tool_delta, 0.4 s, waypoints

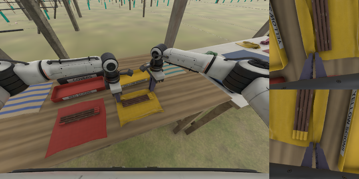R 113 458 407, 0 100 0, -34 0 94, 9. L -101 457 320, 0 100 0, 34 0 -94, 8. Base. Head 0 49. Camera 472, 0 75 66, 100 0 0

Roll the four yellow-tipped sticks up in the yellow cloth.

R499497501500500500497 L500503501500500500499 B500500500 E500500
